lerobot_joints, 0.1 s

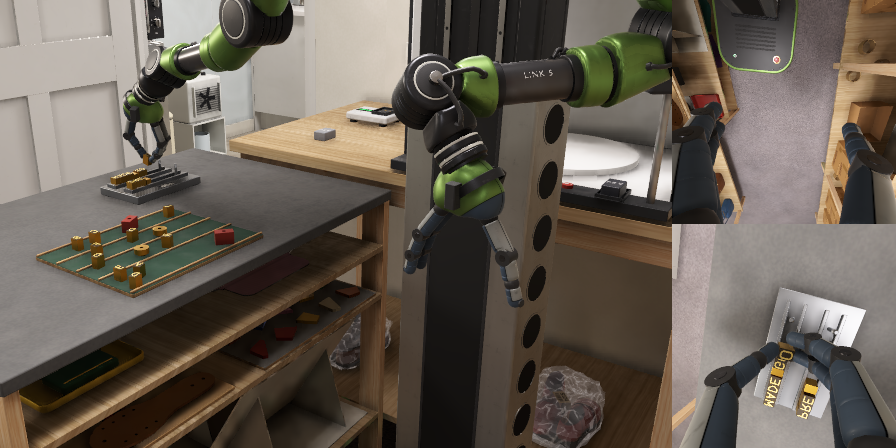R joints 95 16 59 28 -32 124, 34 -791 78, -16 -21 -97, -47 88 -11, 10, tips 0 -14 146, 12 11 146, -12 15 147. L joints -35 -32 118 -34 -109 -60, 224 188 139, 0 0 -100, 0 100 0, 126, tips 0 75 145, 12 -74 147, -12 -74 147. Torso joints 838. Base. Camera 955 643 533, -69 -63 -36, -68 74 0
{"right_j1.pos": 95.5, "right_j2.pos": 16.4, "right_j3.pos": 58.7, "right_j4.pos": 27.9, "right_j5.pos": -31.8, "right_j6.pos": 123.9, "right_grip.pos": 8, "right_thumb_x.pos": 0.0, "right_thumb_y.pos": -13.6, "right_thumb_z.pos": 145.5, "right_index_x.pos": 11.5, "right_index_y.pos": 11.3, "right_index_z.pos": 146.0, "right_middle_x.pos": -11.5, "right_middle_y.pos": 15.4, "right_middle_z.pos": 147.0, "left_j1.pos": -35.3, "left_j2.pos": -31.6, "left_j3.pos": 118.2, "left_j4.pos": -33.6, "left_j5.pos": -108.7, "left_j6.pos": -59.5, "left_grip.pos": 100, "left_thumb_x.pos": 0.0, "left_thumb_y.pos": 75.2, "left_thumb_z.pos": 145.4, "left_index_x.pos": 11.5, "left_index_y.pos": -74.1, "left_index_z.pos": 146.5, "left_middle_x.pos": -11.5, "left_middle_y.pos": -74.1, "left_middle_z.pos": 146.5, "t1.pos": 837.5, "forward.pos": 0.0, "left.pos": 0.0, "turn_left.pos": 0.0}

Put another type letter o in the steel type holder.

{"right_j1.pos": 95.3, "right_j2.pos": 16.8, "right_j3.pos": 56.8, "right_j4.pos": 28.7, "right_j5.pos": -30.0, "right_j6.pos": 122.9, "right_grip.pos": 0, "right_thumb_x.pos": 0.0, "right_thumb_y.pos": -9.9, "right_thumb_z.pos": 144.4, "right_index_x.pos": 11.5, "right_index_y.pos": 11.9, "right_index_z.pos": 146.0, "right_middle_x.pos": -11.5, "right_middle_y.pos": 10.2, "right_middle_z.pos": 145.4, "left_j1.pos": -35.3, "left_j2.pos": -31.6, "left_j3.pos": 118.1, "left_j4.pos": -33.7, "left_j5.pos": -108.7, "left_j6.pos": -59.6, "left_grip.pos": 100, "left_thumb_x.pos": 0.0, "left_thumb_y.pos": 75.2, "left_thumb_z.pos": 145.4, "left_index_x.pos": 11.5, "left_index_y.pos": -74.1, "left_index_z.pos": 146.5, "left_middle_x.pos": -11.5, "left_middle_y.pos": -74.1, "left_middle_z.pos": 146.5, "t1.pos": 837.5, "forward.pos": 0.0, "left.pos": 0.1, "turn_left.pos": 0.0}
